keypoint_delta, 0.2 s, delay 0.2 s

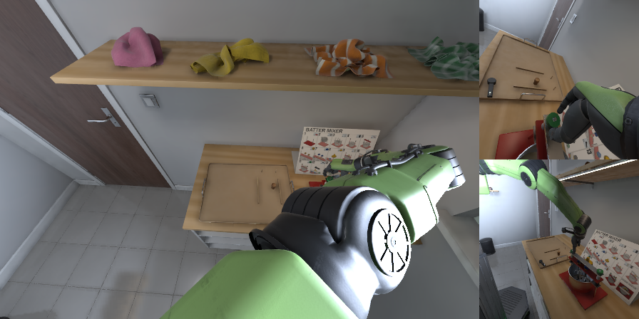R 451 680 410, 0 100 -1, -80 0 60, 21, tips 15 22 125, 15 72 126, 7 43 74, -10 40 66. Base. Head -41 53. Camera 875, 0 80 61, 100 0 0

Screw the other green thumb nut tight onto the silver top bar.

R501500500494500505506500496t500505500i500494500m500500500r500500500 E500500
